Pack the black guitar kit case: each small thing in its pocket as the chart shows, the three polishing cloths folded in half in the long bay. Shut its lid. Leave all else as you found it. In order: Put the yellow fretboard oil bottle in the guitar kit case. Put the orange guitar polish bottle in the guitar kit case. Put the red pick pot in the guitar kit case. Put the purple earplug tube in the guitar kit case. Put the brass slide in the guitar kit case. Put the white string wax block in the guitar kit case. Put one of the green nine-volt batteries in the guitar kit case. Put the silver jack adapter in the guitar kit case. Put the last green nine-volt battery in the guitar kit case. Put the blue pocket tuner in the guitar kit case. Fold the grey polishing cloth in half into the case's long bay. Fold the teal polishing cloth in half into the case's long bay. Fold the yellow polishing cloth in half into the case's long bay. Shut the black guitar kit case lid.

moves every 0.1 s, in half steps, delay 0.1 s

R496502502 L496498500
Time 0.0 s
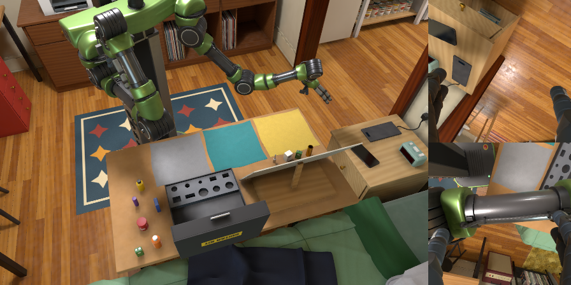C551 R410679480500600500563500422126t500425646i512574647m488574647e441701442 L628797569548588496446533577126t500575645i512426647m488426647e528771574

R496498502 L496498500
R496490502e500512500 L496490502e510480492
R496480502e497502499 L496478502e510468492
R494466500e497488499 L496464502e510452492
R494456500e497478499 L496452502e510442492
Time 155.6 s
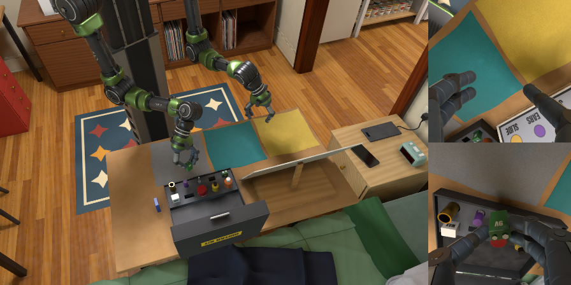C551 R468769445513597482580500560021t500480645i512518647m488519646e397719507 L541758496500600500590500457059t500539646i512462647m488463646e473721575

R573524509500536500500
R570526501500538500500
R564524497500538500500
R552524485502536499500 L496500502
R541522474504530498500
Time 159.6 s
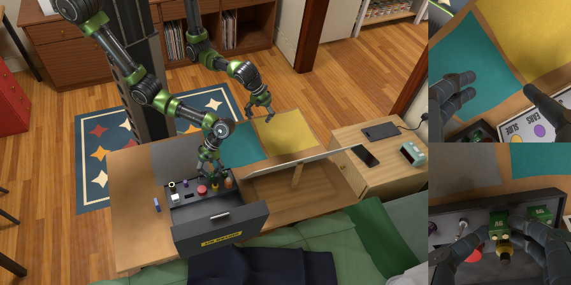C551 R488782440505598482597499523021t500480645i512518647m488519646e424708494 L541758496500600500590500457059t500539646i512462647m488463646e473721575

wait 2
R496504502
R496508502
R496510502
R496510502
R496510502
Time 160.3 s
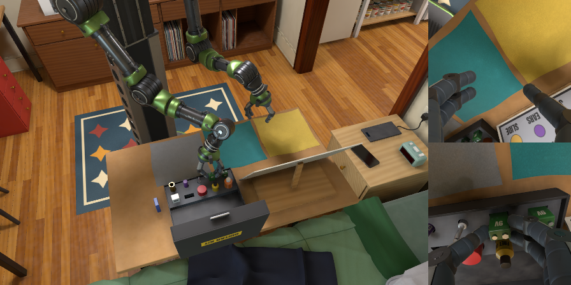C551 R488784440505598482597499523021t500480645i512518647m488519646e424708493 L541758496500600500590500457059t500539646i512462647m488463646e473721575

R496510502
hold
R495506504
hold
hold
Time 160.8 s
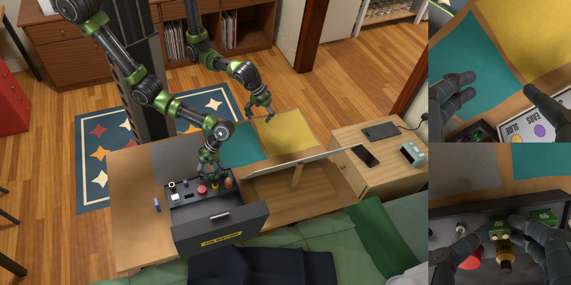C551 R488785440505598482597499523021t500480645i512518647m488519646e425707493 L541758496500600500590500457059t500539646i512462647m488463646e473721575

hold
Rt500505499i500495499m500495499
Rt500502500i500498500m500498500
Rt500499500i500501500m500501500
Rt500498500i500502500m500502500
R496498502t500497500i500503500m500503500
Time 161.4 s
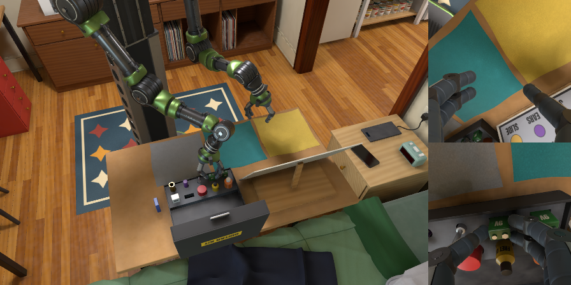C551 R488786440505598482597499523024t500479646i512520647m488520647e425708493 L541758496500600500590500457059t500539646i512462647m488463646e473721575

hold
hold
Ri500501500
hold
Rm500501500
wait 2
R496486502
R496470502500498500500
R491454499500496500500
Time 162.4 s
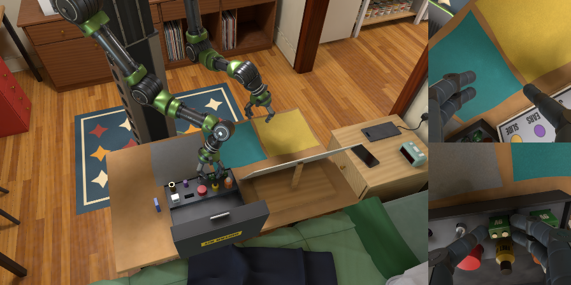C551 R488784440505598482597499523029t500477646i512522647m488523647e424708493 L541758496500600500590500457059t500539646i512462647m488463646e473721575

R483448496500492500500
R476452490503484501500
R469462487503474503500
R463470485503466503500
R458476483503464503500
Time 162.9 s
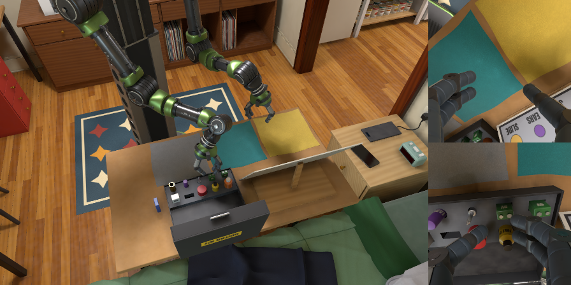C551 R484775438507599484594499534029t500477646i512522647m488523647e417712495 L541758496500600500590500457059t500539646i512462647m488463646e473721575

R455478480503464503500
R449482476503470503500
R439486469503482503500
R431492464503496503500
R422496459503506503500
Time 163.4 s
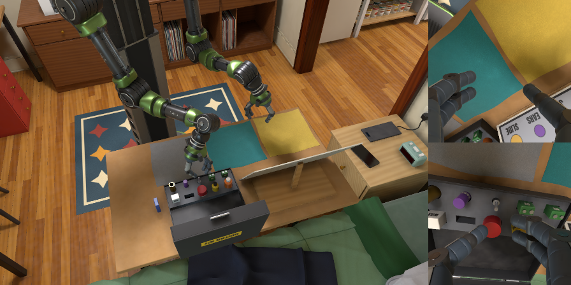C551 R474770433508599489585500553029t500477646i512522647m488523647e408715497 L541758496500600500590500457059t500539646i512462647m488463646e473721575

R419500456503512501500
R419500456503512501500
R421500455503512501500
R419500456503512503500
R419500456503512503500
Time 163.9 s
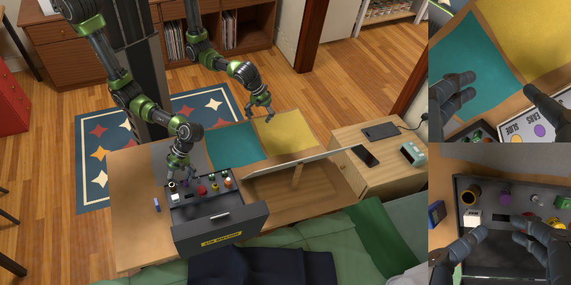C551 R457770423506599491589499546029t500477646i512522647m488523647e402717496 L541758496500600500590500457059t500539646i512462647m488463646e473721575

R418500454503512503500
R419500456503512501500m500499500
R421500455501512502500
R424504458501510502500
R436516466501508502500
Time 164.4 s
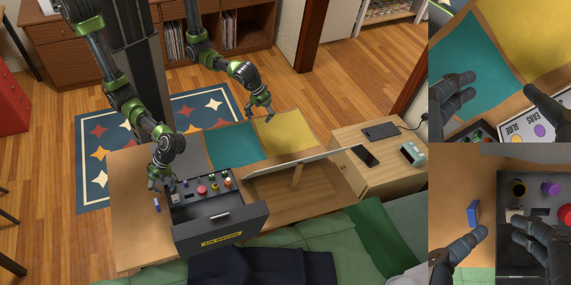C551 R440770413504600493592499538028t500477646i512522647m488522647e397717493 L541758496500600500590500457059t500539646i512462647m488463646e473721575

R453528476501506502500
R473534487
R488530496
R496520502
hold
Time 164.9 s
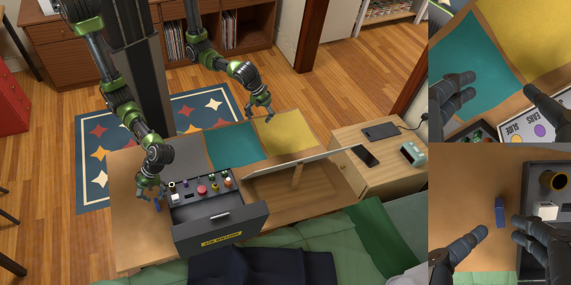C551 R432775408503600494594500535028t500477646i512522647m488522647e396717492 L541758496500600500590500457059t500539646i512462647m488463646e473721575

R499504503500500500500
hold
hold
R499504503t500501500
R499510503i500499500m500499500
R499518503
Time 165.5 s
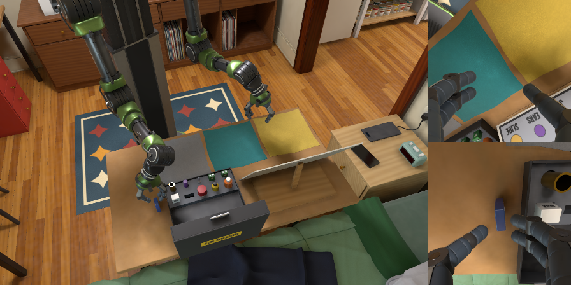C551 R432776408503600494594500535028t500477646i512522647m488522647e396717492 L541758496500600500590500457059t500539646i512462647m488463646e473721575

R499522503t500502499i500498499
R500526504t500501500m500499500
R500528504t500502499i500498499
R500528504500502500500t500501500i500499500m500499500
R499524503
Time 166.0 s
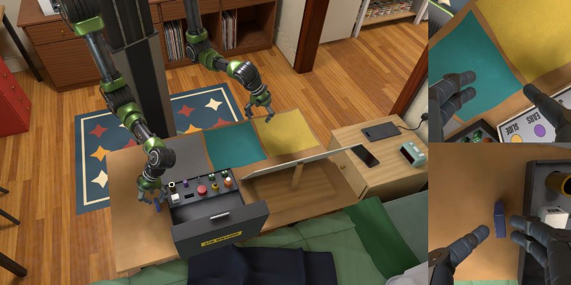C551 R432781408503600494594500535024t500479645i512520646m488521647e396717492 L541758496500600500590500457059t500539646i512462647m488463646e473721575

R497518503
R499514503
hold
hold
hold
